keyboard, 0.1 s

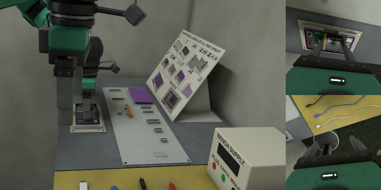R -96 188 452, 0 100 0, 8 0 -100, 110. L -148 416 926, -1 100 0, 21 0 -98, 71. Base. Camera 451, 3 35 94, 100 -10 0

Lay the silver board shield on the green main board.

L> d10 r4 s8 x5
